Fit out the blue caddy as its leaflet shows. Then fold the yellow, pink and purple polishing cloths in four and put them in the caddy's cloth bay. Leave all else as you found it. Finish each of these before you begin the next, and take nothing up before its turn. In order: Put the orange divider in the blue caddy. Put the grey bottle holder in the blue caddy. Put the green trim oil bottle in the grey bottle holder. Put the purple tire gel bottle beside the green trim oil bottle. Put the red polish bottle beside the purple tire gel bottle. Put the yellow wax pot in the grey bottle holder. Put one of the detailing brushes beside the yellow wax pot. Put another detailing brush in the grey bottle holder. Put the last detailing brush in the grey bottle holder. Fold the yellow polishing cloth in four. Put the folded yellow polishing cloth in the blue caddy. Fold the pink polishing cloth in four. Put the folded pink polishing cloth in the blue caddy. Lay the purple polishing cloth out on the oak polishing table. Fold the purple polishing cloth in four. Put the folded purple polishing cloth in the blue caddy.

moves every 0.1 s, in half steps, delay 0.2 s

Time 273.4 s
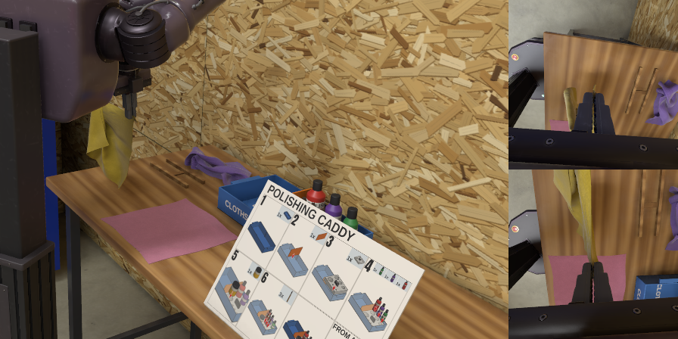C523 R428648675505599516573486567002e490548654 L391648715516599503573486567002e308563706

R500504502500498502500 L501496496500504500500
R501510506501494504500 L501494494500510502500
R500516512501490506500 L503490494501516504500
R498522518501488508500 L507488491501520504500
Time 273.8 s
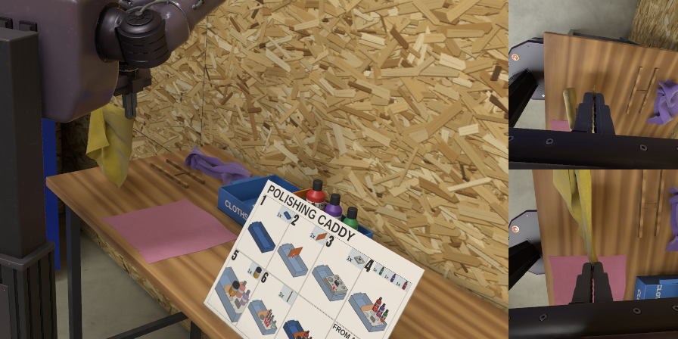C523 R428649675503599516572486568002e491549654 L391647715516599502574486566002e308563706

R499528524501484508500 L507486489499526504500e523478503
R500532528501480510500 L506484487499532506500e524464501
R500534528504480512500 L506484487501534506500e527470503
R499532526503482510500 L506486487501532506500e523484505
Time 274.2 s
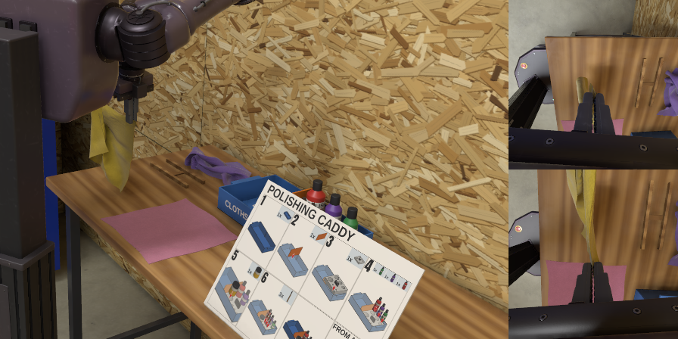C523 R427655680496599516564490576002e495555653 L392645714513599499585489551002e312558706

R499528522501482508500 L507488489501532504500e521486503
R499526520501482508500 L505490489501534504500
R498522516501482508500 L503494490501534504500
R500520514501484506500 L505496489502532502500
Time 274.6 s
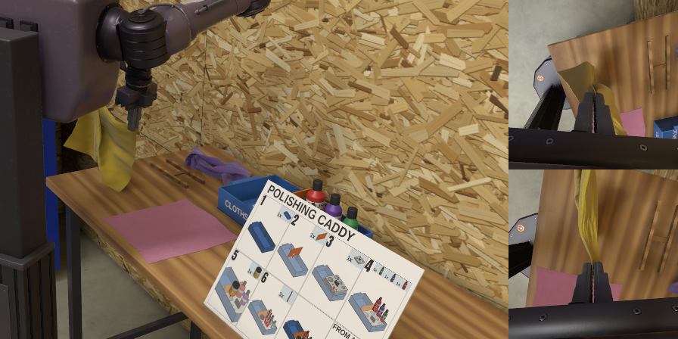C523 R427662687487598516553494584002e498561652 L393642712509600497596493528002e316554707

R500518514501486506500 L505496489502532502500
R502516514501486506500 L505496491502534502500
R504516512499484506500 L505496491502534502500
R502518512499484506500 L505498489502532502500
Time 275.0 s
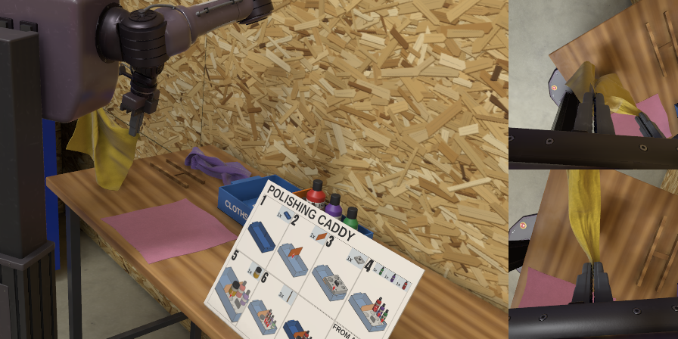C523 R427667691480597514543496590002e500564651 L394642710506600497600494502002e319553707

R500518512501484504500 L505498489502532502500
R500516512501486504500e495506507 L505498491502534502500
R501516510499486504500e495506507 L503498492502534502500e518486500
R502516512501484506500e495510507 L503496492502532502500
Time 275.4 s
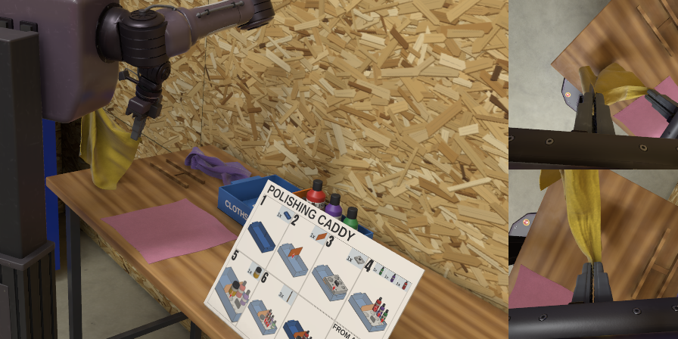C523 R428671694475596511531498595002e500567652 L395641708504600497597496477002e322551707

R502518512501484506500 L505496489502532502500
R502516512499486504500 L505498489502534502500
R502514512499486504500 L505498491502534502500
R501514510501486504500 L503498492502532502500
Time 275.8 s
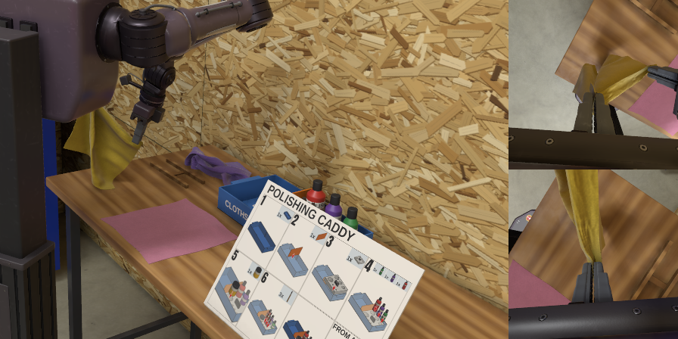C523 R428674696470595508521499598002e500568653 L396641707502600498590498456002e324549707

R501512510501486504500 L503496490502532502500
R501510508500486502500 L503496490500534500500
R501508506500486500500 L503498490500534500500
R501506506500488500500 L503498492500532500500
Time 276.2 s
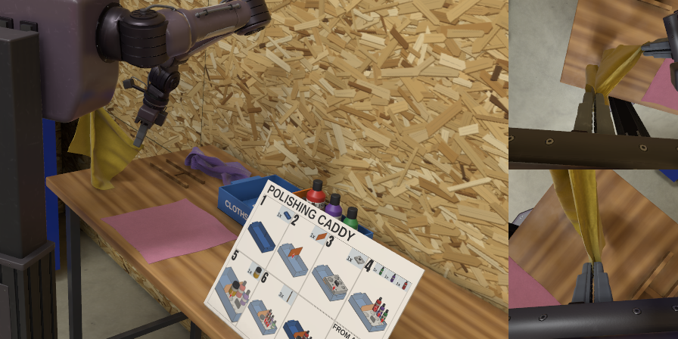C523 R428678700466594503509500600002e498570655 L397641705500600500573500432002e327547707

R501504506500488502500 L503498492500532500500
R501502504500488502500 L503498490500534502500
R501502504500488500500 L503496490500534502500e512488496
R503502506500488500500 L503496490500532500500e507488495
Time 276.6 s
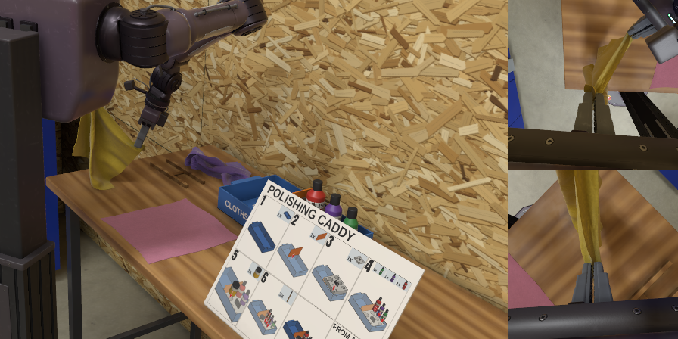C523 R428679702465593500499500600002e496571657 L398641704500600500553500415002e329546707

R501502506500488500500 L501498490500532500500
R501502504500488500500 L501498490500534500500
R501502504500488500500 L501498490500534500500
R499500506500486500500 L503498490500534500500
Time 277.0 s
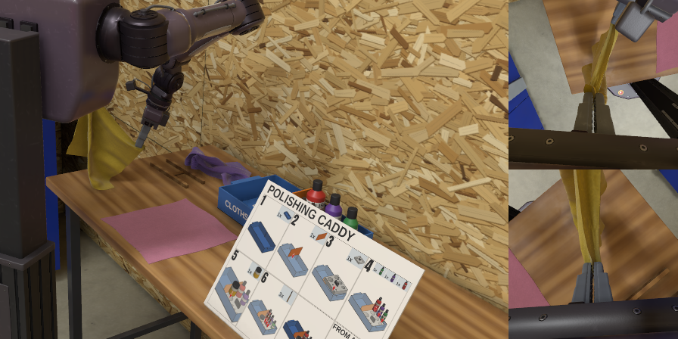C523 R428679703464593496490500600002e494571658 L399641702500600500530500405002e330545706

R501500506500486500500 L503498490500534500500
R501502504500488500500 L503498492500532500500
R501502504500488500500 L503498492500532500500
R501502506500488500500 L503498490500534500500
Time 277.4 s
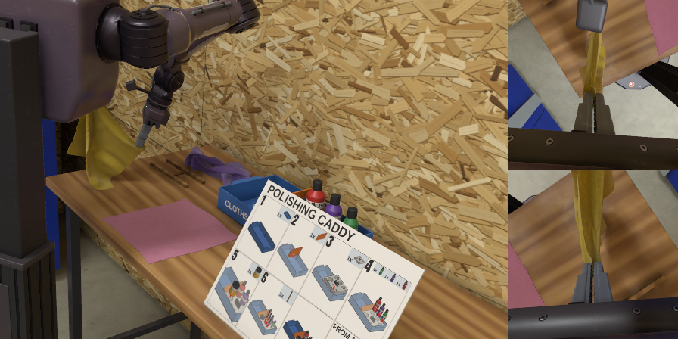C523 R429680705464593493481500598002e492570660 L399641701500600500507500400002e330544706

R501500504500488500500e487510510 L503498490500534500500
R500500502500488500500 L503498490500532500500
R498500502500488502500 L503498490500532500500
R500500502502490500500 L503498490500534500500
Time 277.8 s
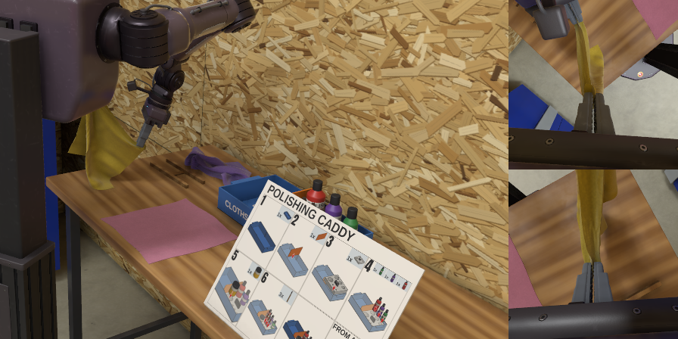C523 R429680706465593489471501596002e489571662 L400641699500600500479500402002e332543705

R498500500500490500500 L503498490500534500500
R498500500500490500500 L501498490500534500500
R500500500500490500500 L501498490500532500500
R500498500500490500500 L503498490500532500500
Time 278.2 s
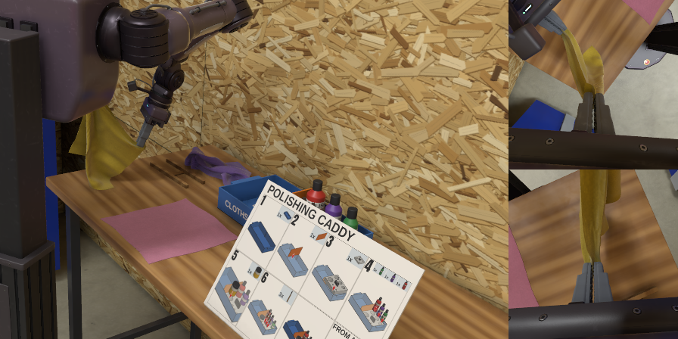C523 R428681707465593486463500593002e487571664 L401641697500600500454500411002e333541705

R498498500502490500500 L503498490500534500500
R498500500502490500500 L502498488500534500500
R498500500500490500500 L502498488500532500500
R498498500500490498500 L503498490500532500500
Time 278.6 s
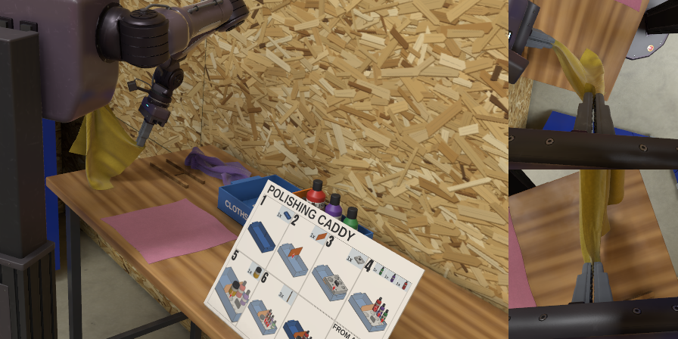C523 R428681708466593484457500590002e485571665 L401641696500600500435500424002e334541705

R500498500500490498500 L503498492500534500500
R500498498500490500500e491514505 L503498490500534500500
R498500498500490500500 L503498490500532500500
R500500500500490500500 L503498490500532500500
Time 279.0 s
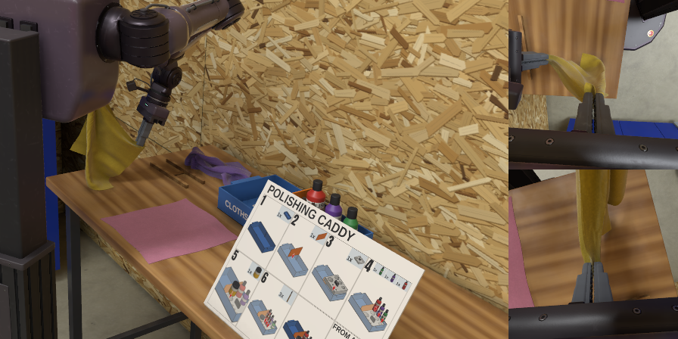C523 R428680708468593481450501586002e482571666 L402641694500600500416500446002e335539704

R500498500500490500500 L503498490500534500500
R498498498500492500500 L503500490500534500500
R498498498502492500500 L503500492500528500500
R500500500502492500500 L503498492500522500500
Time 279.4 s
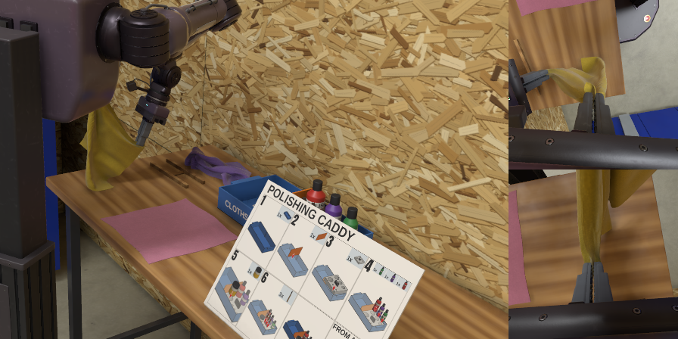C523 R428681709469593478443501582002e480571668 L403641692500600500405500469002e337538703

R500500498500494500500 L501498494500518500500
R500498498 L501498494502512500500
R500498498500498500500 L499498496502506500500
L499498496500502500500
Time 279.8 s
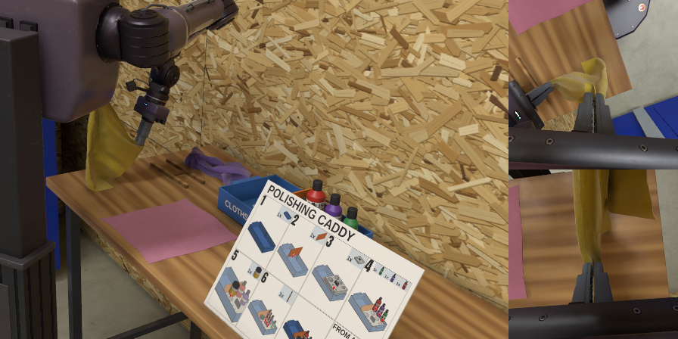C523 R428681709471593477439500580002e478571668 L403641691500600500401500485002e338538703

hold
hold
hold
hold
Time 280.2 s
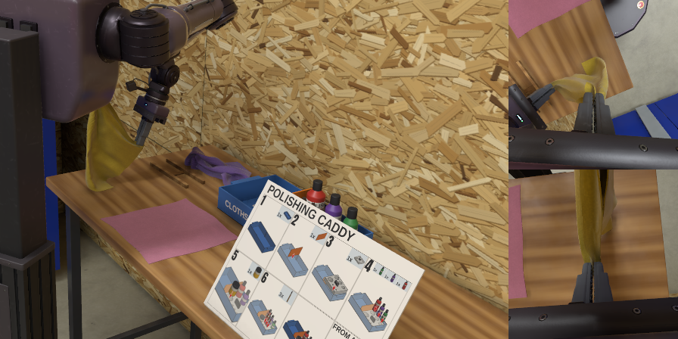C523 R428681709471593477439500579002e478571668 L403641691500600500401500486002e337538703

hold
hold
hold
hold
